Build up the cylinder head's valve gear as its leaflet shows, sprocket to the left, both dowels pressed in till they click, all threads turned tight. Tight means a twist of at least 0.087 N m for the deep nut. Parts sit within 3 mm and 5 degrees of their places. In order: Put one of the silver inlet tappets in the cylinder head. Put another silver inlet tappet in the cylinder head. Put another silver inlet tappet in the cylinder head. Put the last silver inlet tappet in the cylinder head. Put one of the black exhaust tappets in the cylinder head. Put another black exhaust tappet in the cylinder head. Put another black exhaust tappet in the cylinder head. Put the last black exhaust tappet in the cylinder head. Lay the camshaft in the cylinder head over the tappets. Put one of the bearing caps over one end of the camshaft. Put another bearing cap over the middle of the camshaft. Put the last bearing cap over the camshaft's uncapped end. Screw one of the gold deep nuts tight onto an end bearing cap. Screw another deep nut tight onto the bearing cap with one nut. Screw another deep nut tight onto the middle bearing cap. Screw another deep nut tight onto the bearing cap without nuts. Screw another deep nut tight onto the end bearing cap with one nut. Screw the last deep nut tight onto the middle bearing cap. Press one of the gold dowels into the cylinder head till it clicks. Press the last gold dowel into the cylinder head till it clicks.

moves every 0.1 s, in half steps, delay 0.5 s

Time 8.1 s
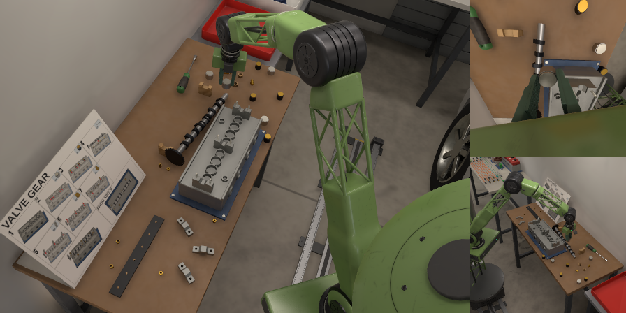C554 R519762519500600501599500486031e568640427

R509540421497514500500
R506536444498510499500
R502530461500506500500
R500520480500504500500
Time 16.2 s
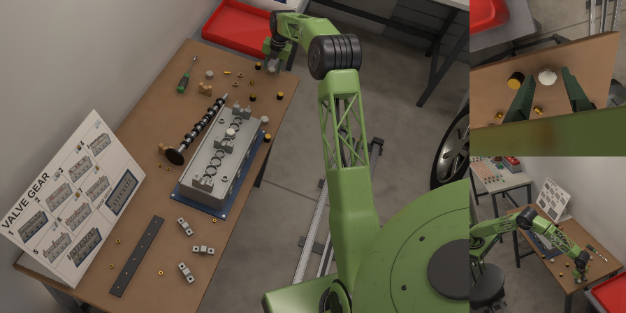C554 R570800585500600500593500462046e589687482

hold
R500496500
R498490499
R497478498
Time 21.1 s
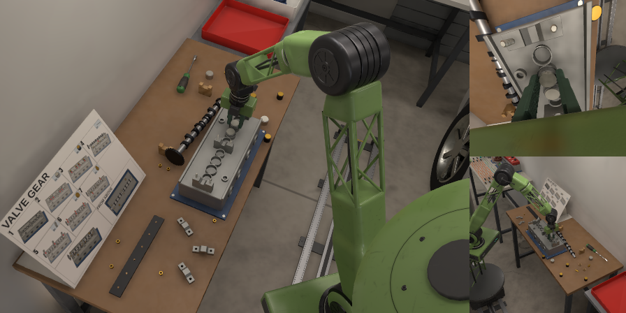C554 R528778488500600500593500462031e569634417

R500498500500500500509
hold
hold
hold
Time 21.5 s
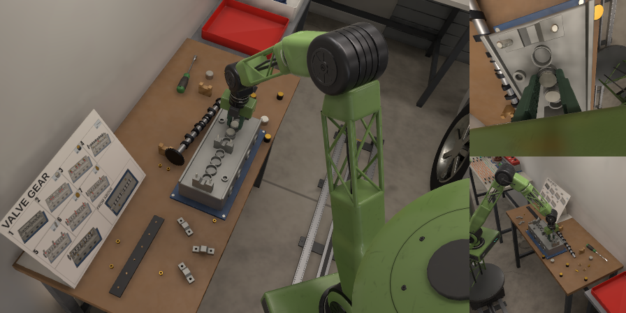C554 R528779488500600500593500462031e569634417

hold
R500496500
R500492500
R500486500
R500480500500500500508
R500468500
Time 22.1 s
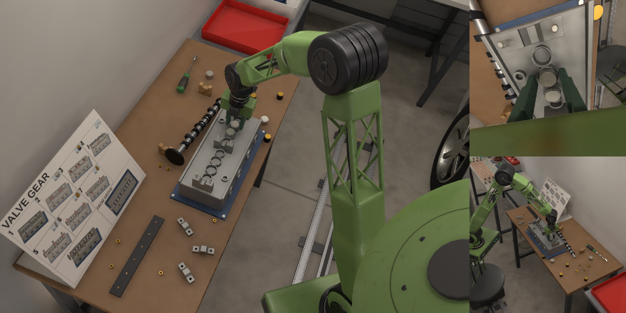C554 R528779488500600500593500462040e569634417

R503460502
R509454507
R516452515500498500500
R535458530500494500500
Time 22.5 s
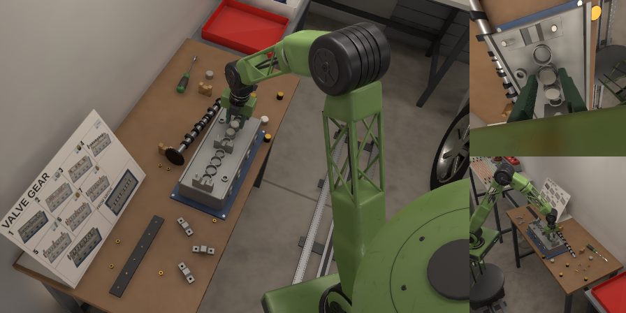C554 R528776488500600500593500462043e570633416

R556470546500492500500
R569486558500490500500
R573498562498488499500
R575516563500488500500
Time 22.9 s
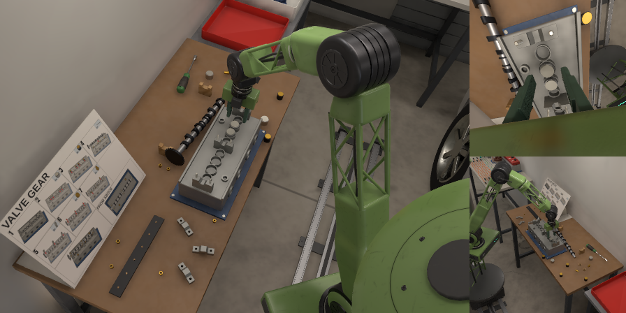C554 R529766490500600500593500463048e574630411

R569536561500488500500
R556562546501492498500
R537582534501494498500
R527582521
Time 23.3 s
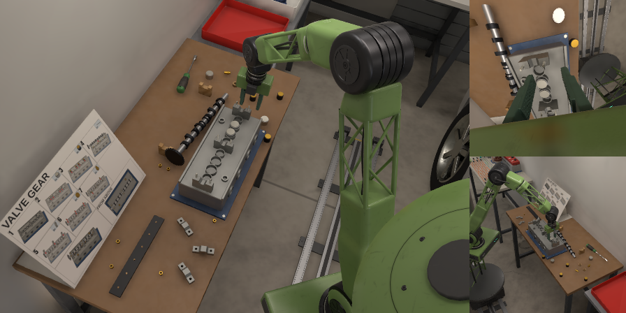C554 R543762501500600500595500470048e581630416

R522574517500496500500
R516556512
R508540509
R505522504
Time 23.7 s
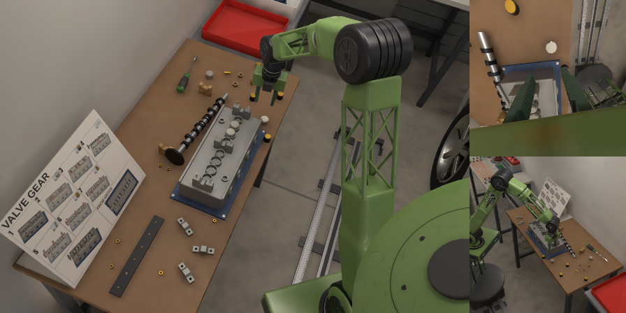C554 R555774512500600500597500477048e584636428

R502512501
hold
hold
hold
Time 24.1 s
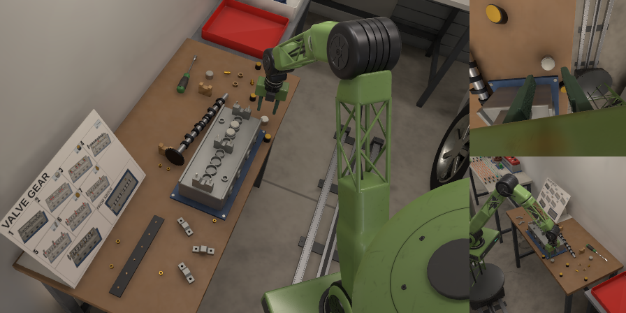C554 R559787515500600500598500478048e584642437

hold
hold
R500512500
R500526500
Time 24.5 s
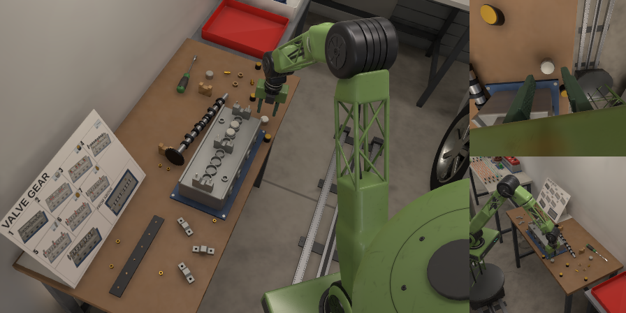C554 R559789515500600500598500478048e584643438

R500538500
R500542500
R499538502
R500530500500500500472
R500516500
R500504500
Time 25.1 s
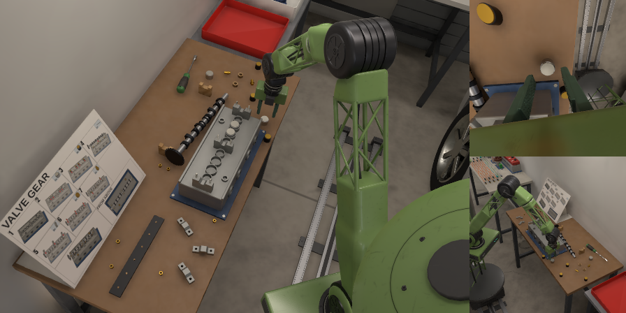C554 R559792515500600500598500478048e583645441

hold
hold
hold
R500486500
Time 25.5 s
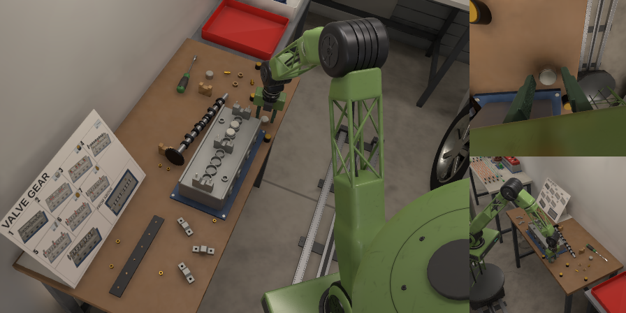C554 R559800515500600500598500478039e581648444

R500470500
R500446500
R500430500
R500416500
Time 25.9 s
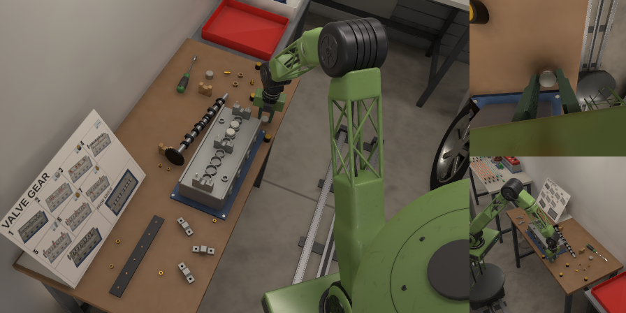C554 R559800515500600500598500478031e582648444

R500414500
R500412500
R500412500
R500416500
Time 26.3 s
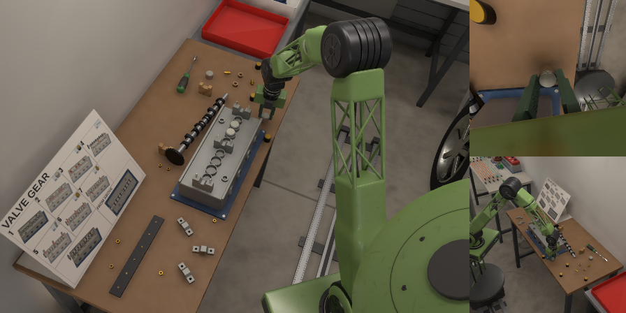C554 R559792515500600500598500478031e583643438

R499422502
R500442500
R500464500
R500484500
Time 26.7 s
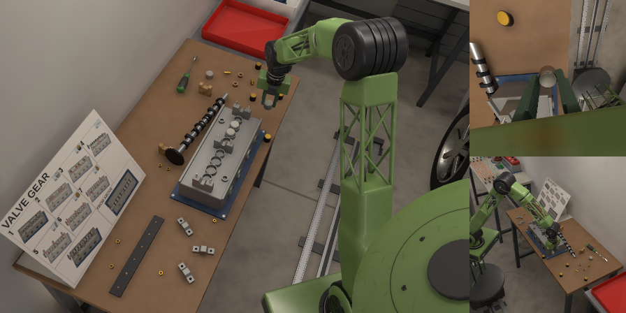C554 R559772515500600500598500478031e587636428

hold
hold
hold
B498502505
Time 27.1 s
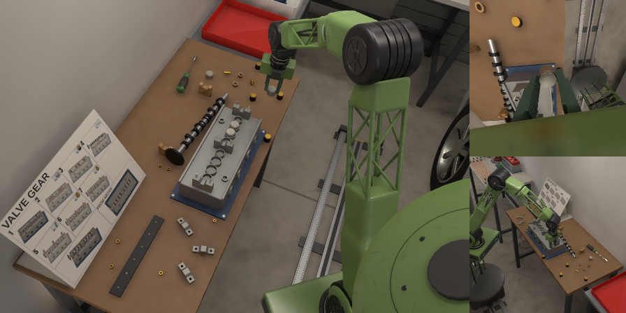C554 R559758515500600500598500478031e589632422

B492507519
B484512537
R498498499 B479516549
R500498500 B481518549
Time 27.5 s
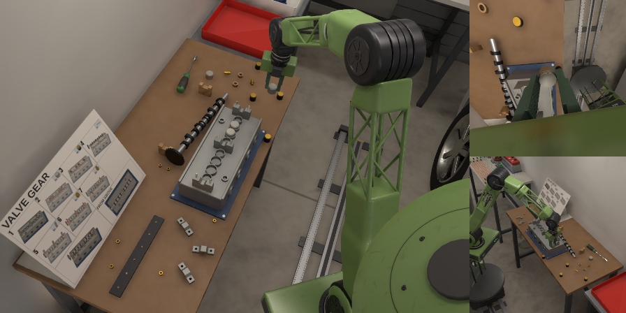C554 R559757515500600500598500478031e589632422

B486515538
B493507519
hold
hold
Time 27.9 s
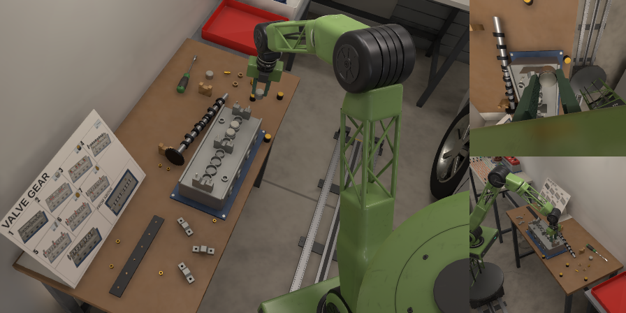C554 R539757501500600500599500488031e577632412

hold
hold
hold
R500500497
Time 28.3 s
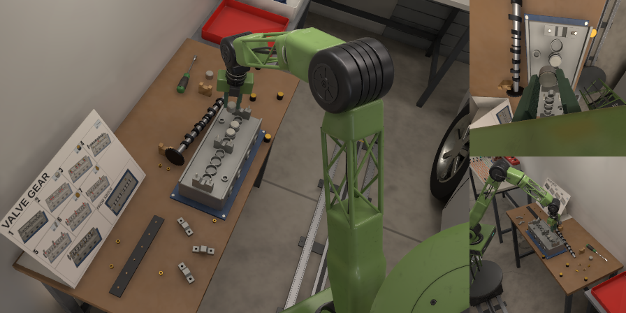C554 R523757490500600500600500495031e568632403

R498500493500502500500
R495500481500504500500
R490500467500508500500
R485500445500512500500
R480502428500516500500
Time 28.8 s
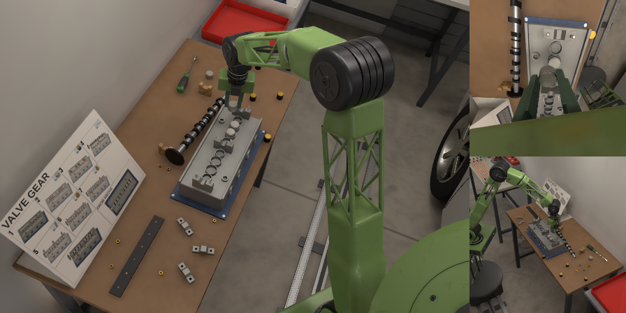C554 R524757491500600500600500495031e568632404

R476502413500520500500
R473504405500524500500
R471508401500524500500
R473518408500522500500
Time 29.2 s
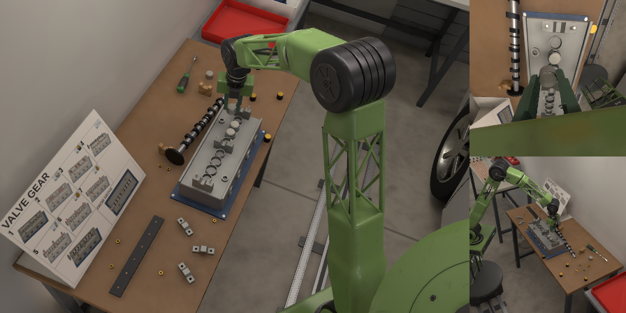C554 R522757485500600500600500490031e568629399

R479536426497518500500
R485550445497512500500
R490548467500508500500
R494538482500504500500
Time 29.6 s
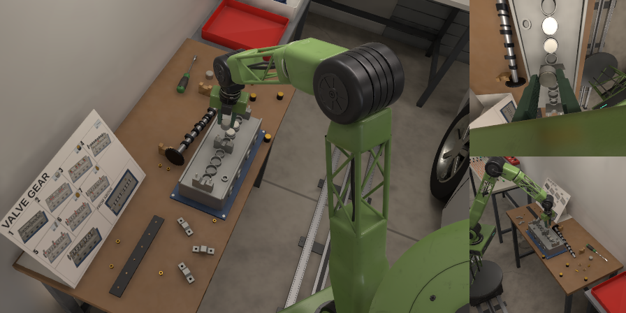C554 R517758466500600501597500474031e567624387

R498524493
R498512499
hold
hold
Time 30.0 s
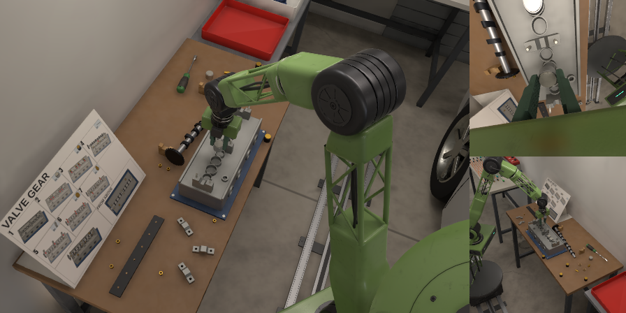C554 R512766451500600500593500463031e563624384

hold
hold
R500500500
hold
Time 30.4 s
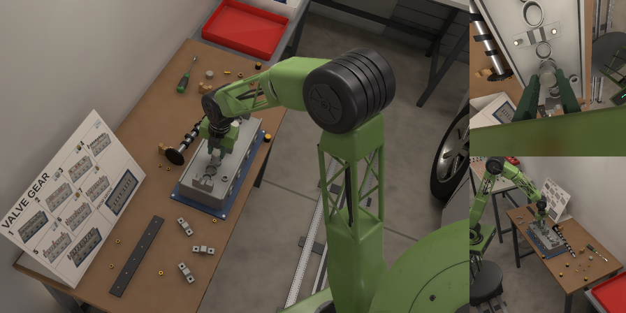C554 R512771450500600500593500462031e562625386

hold
R502508501
R503518500
R502522501
R500520500
R500518500
R500518500
R500516500
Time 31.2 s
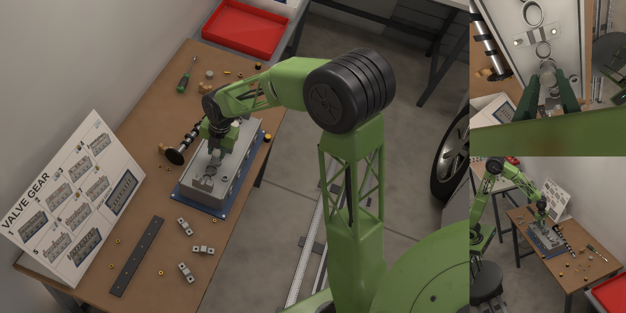C554 R512772450500600500593500462031e561626387

R500514500
hold
R500502500
hold
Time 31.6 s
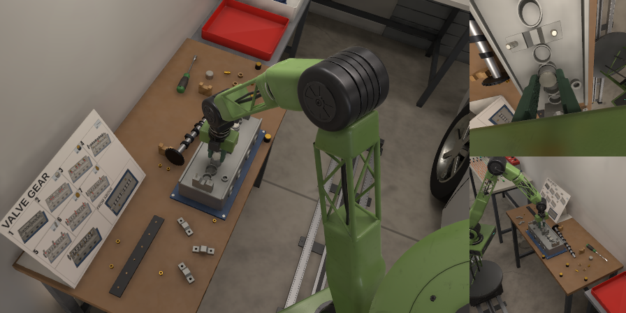C554 R512776450500600500593500462031e559627389

hold
R500498500500500500510
R500498500500500500509
hold
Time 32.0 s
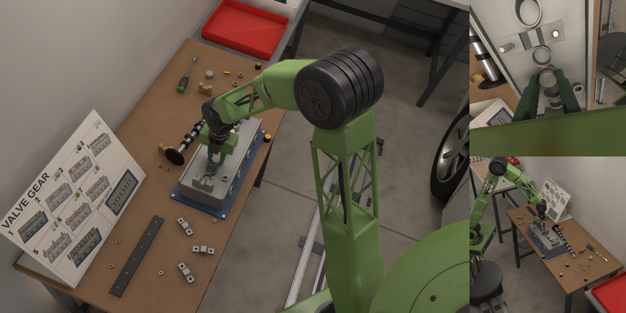C554 R512779450500600500593500462031e558628390

hold
hold
hold
R500496500
R500492500
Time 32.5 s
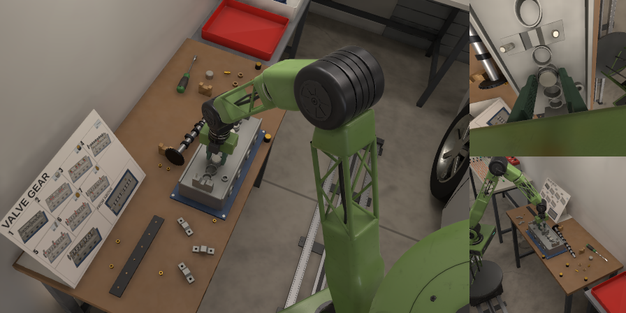C554 R512779450500600500593500462040e559628390

R500484500
R500476500500500500508
R500464503
R499456507
R498450519
R499448534
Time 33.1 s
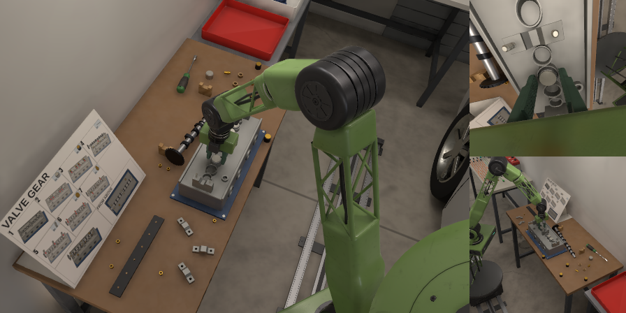C554 R512777450500600500593500462040e559627389

R498460562
R496480586
R493496603
R494502609
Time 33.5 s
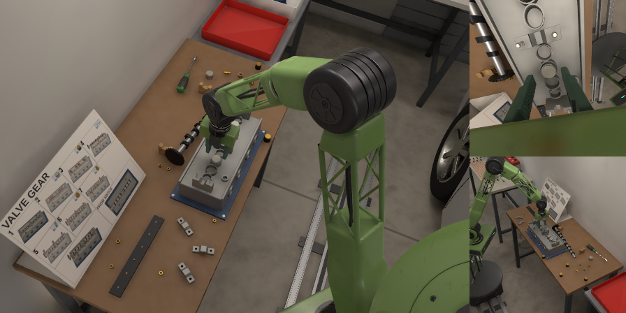C554 R512768452500600500593500462048e563625385

R494510609
R494518609
R493524606
R493528606
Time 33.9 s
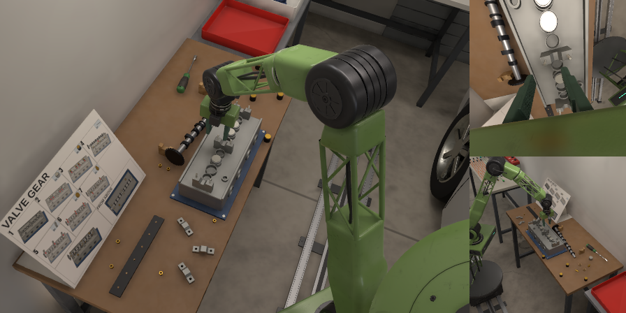C554 R511762472500600500593500462048e563628393

R493530606
R495532608
R493530606
R493530606
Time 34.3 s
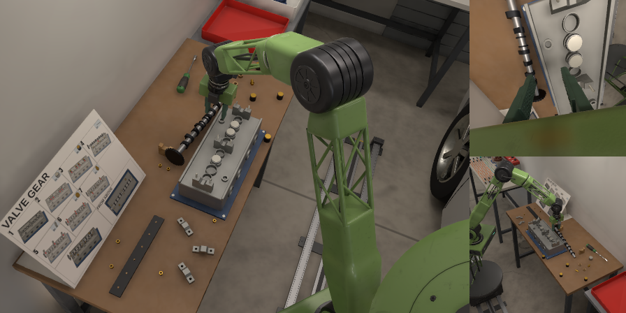C554 R509766495500600499593500462048e559638410

R493530606
R493532606
R493530606
R493530606
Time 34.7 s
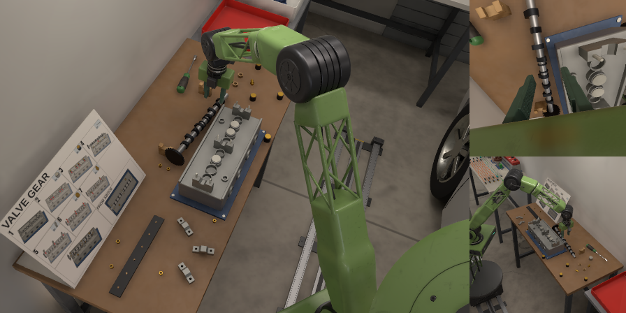C554 R508771516500600499593499462048e555651427

R495532605
R494532602
R493530596
R494530586
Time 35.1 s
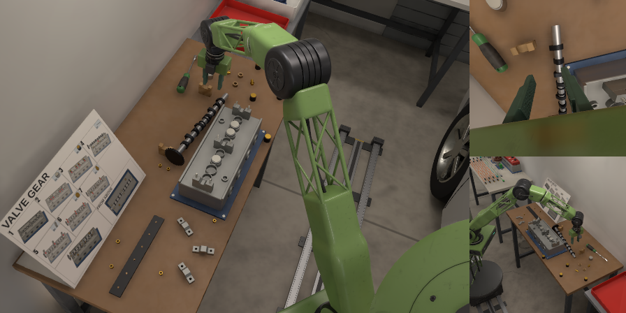C554 R507778539500600499593499462048e552667444

R495526565
R497520546
R498510526
R500506513
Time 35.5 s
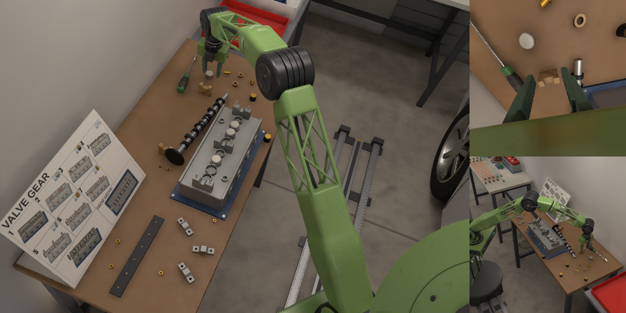C554 R506784561500600499593499462048e550687460

hold
hold
hold
hold
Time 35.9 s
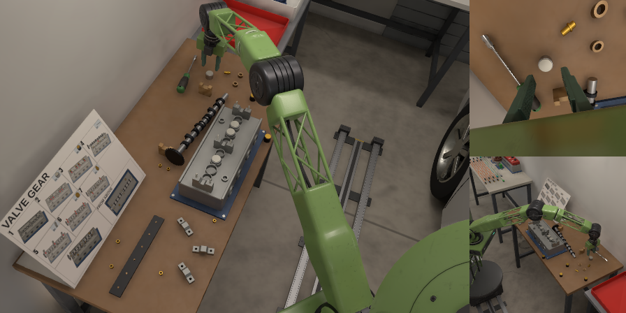C554 R505789572500600500593500462048e548701468

hold
R499512502
R499526502
R498540499
R498542499
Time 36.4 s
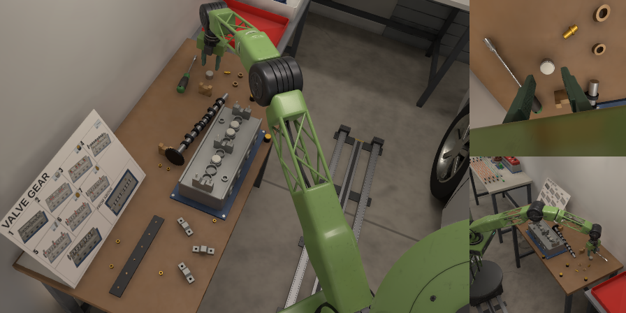C554 R505788572500600500593500462048e548701468

R497538500
R500532500500500500472
hold
hold
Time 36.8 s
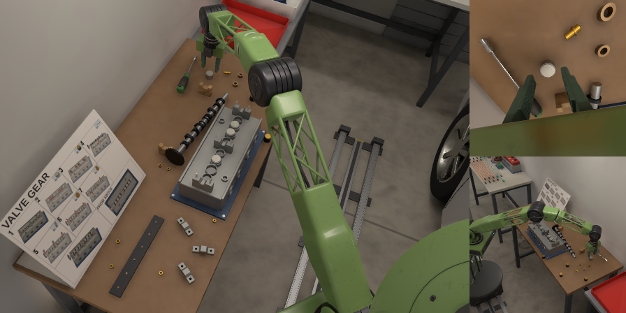C554 R505794572500600500593500462048e548703469

hold
hold
hold
hold
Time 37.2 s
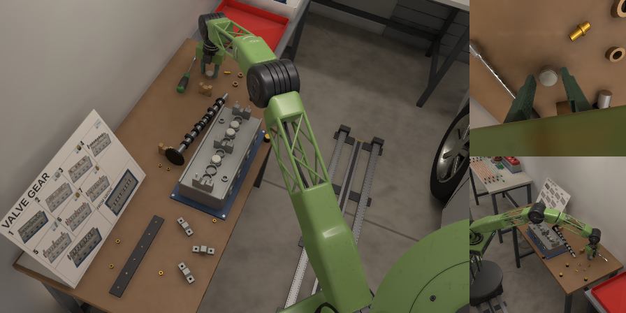C554 R505800572500600500593500462036e547705470

hold
hold
hold
hold
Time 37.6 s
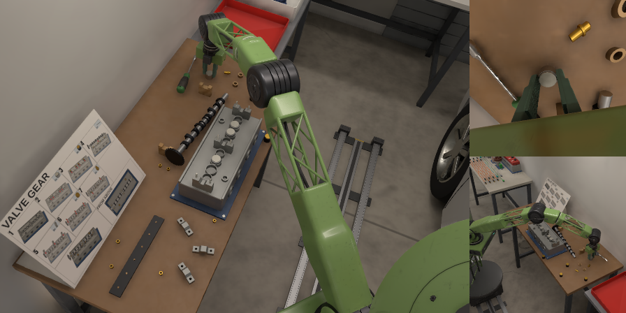C554 R505800572500600500593500462031e547705470

R500496500
R500490500
R501478498
R501464493
R501450476
R500440454
R502436433
R503438418
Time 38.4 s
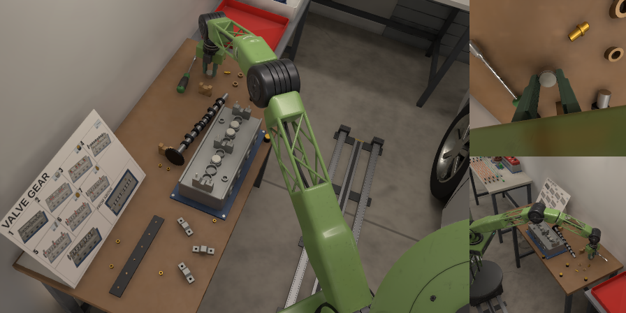C554 R505798572500600500593500462031e548704469

R502446406
R502456400
R503464396
R504468394
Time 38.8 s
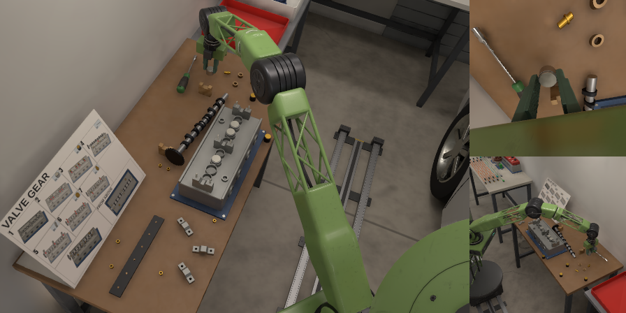C554 R505786563500600500593500462031e549690461

R502470393
R501470394
R503470396
R504470394
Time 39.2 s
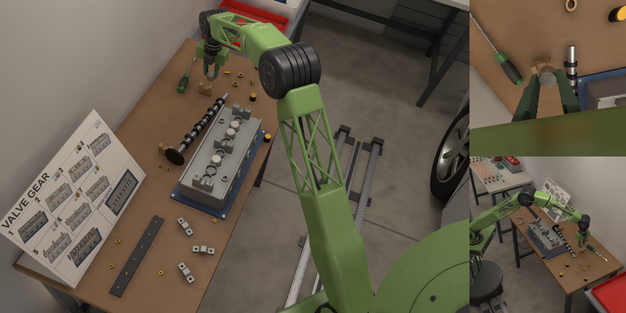C554 R506776542500600501593500462031e551668445

R502470393
R502470393
R502470393
R504470394
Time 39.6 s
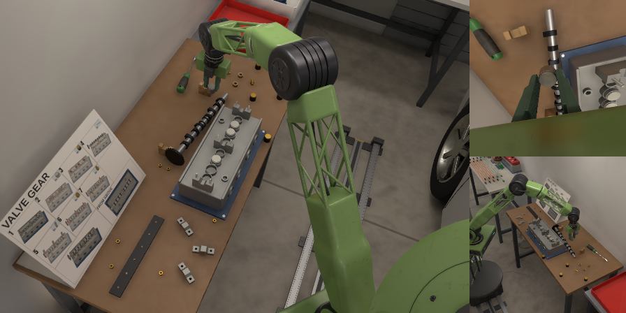C554 R506770519500600501593500462031e554652428

R504472394
R501476394
R502484393
R502494390
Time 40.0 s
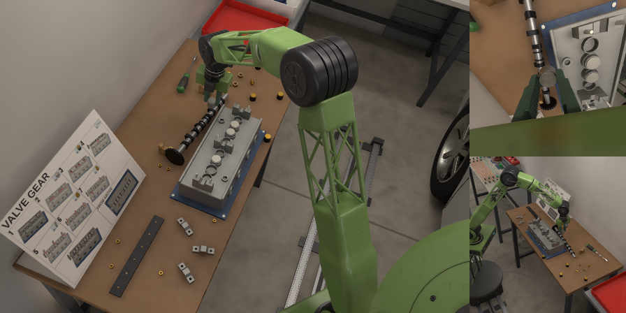C554 R507763495500600501593500462031e557639411

R502510393
R503524398
R502536410
R502540423
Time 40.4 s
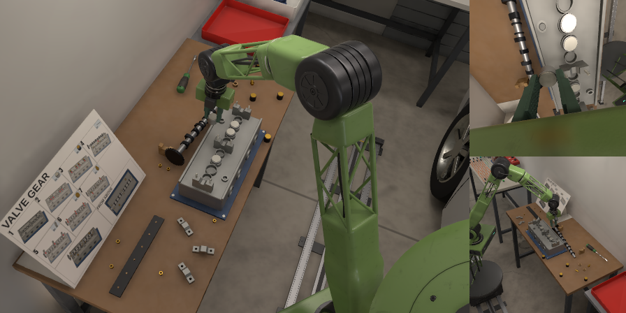C554 R508759472500600501593500462031e561629394

R500538444
R500530464
R501520483
R502512494
